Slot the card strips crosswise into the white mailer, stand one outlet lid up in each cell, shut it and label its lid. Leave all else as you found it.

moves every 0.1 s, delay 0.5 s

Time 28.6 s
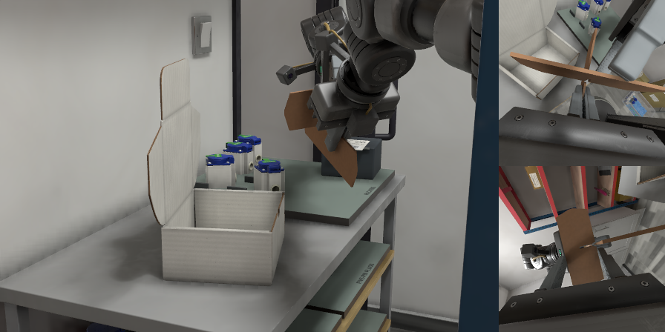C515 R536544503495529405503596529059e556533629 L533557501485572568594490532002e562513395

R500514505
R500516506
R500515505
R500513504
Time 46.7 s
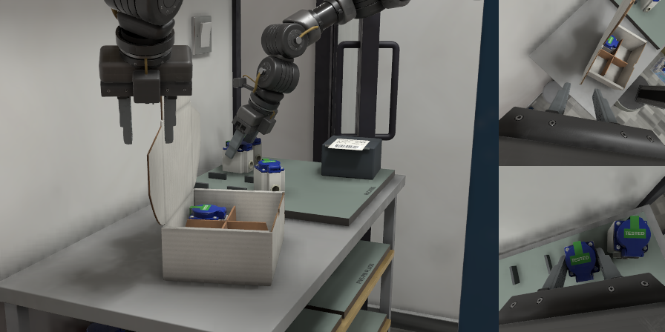C515 R494591645456587525549500587053e569499659 L469549477493590543599501514042e537480441

R503491451499493508500
R504497447498493508500
R505499445498493509500
R506500445498493509500e484507484
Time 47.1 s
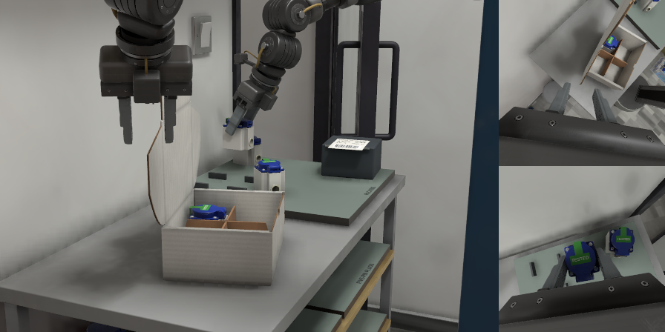C515 R494575642454586523547502588053e570491662 L469549477493590543599501514042e537481441

R506500444498492509500e481505482
R505499445498492509500
R505499444498492509500
R505498445498493509500
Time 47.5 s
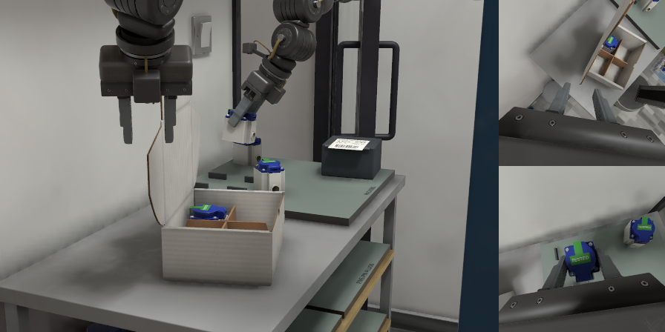C515 R496571618441579516537509592053e566493658 L469549477493590543599501514042e537480441

R506499445498493508500
R506499445498493508500e478513467
R503499446498493507500e479510462
R500499445499494505500e476509454
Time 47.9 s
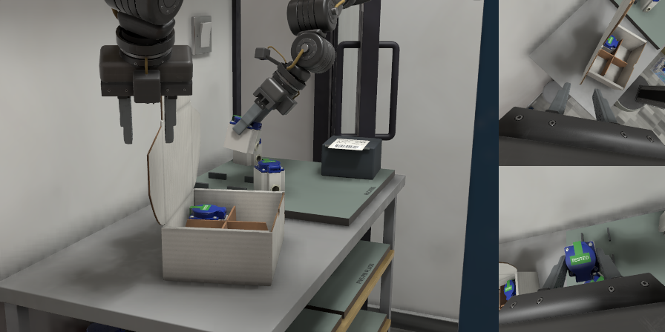C515 R498571595430571506525516596053e558496649 L469549477493590543599501514042e537480441

R496501446501495501500e476507446
R492501447502497497500e478504443
R488502448503498494500e482499442
R484502451504500491500e485494444
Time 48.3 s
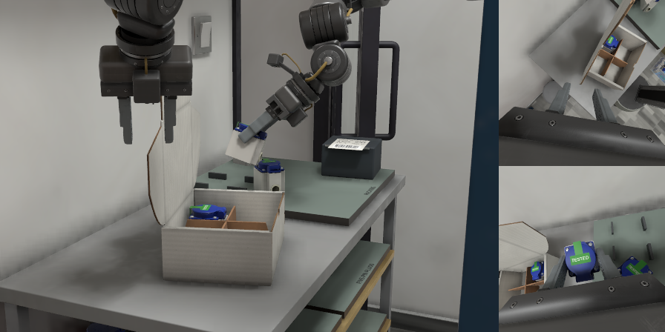C515 R500571575423563498514520597053e548501634 L469549477493590543599501514042e537480441

R482501452504501489500e488483441
R482502453504501489500e492482442
R481501452505500489500e497487441 L501500500
R481501452505500488500
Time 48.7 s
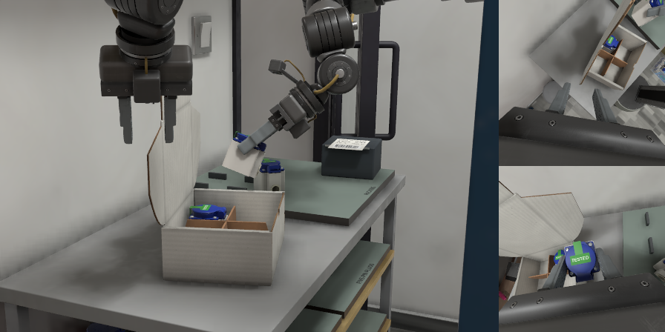C515 R497572549424565494508518598053e539503611 L469549476493590543599501514042e537480441

R481501454504500489500
R483502459504501490500
R487501467503501492500
R492500477502500495500
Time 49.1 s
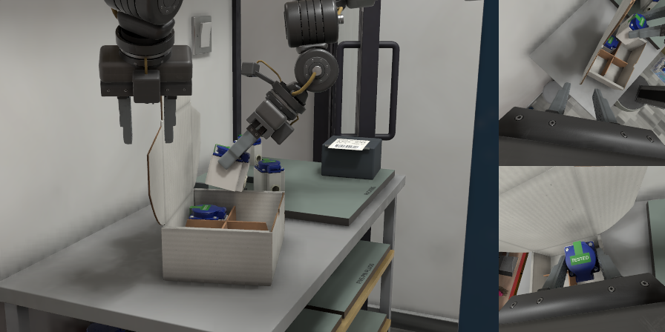C515 R490573531434575499511511599053e535497586 L469549477493590543599501514042e537480441

R495500488501500497500
hold
hold
hold
